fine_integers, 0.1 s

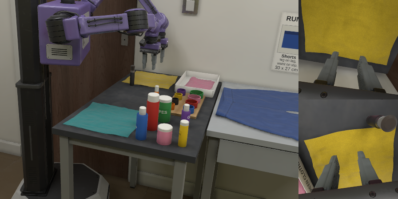R 435 101 96, 0 0 -100, -95 31 0, 38. L 486 265 95, 0 0 -100, -95 30 0, 39. Base. Camera 356 -1542 517, 5 94 -34, 100 -3 7
43453,10061,9608,18490,-25380,-2,3778,48590,26453,9520,18530,-25323,2,3914,0,0,0

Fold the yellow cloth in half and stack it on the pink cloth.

43527,9973,6712,18502,-25386,-5,3778,48715,26466,6626,18540,-25331,10,3914,-6,0,-2
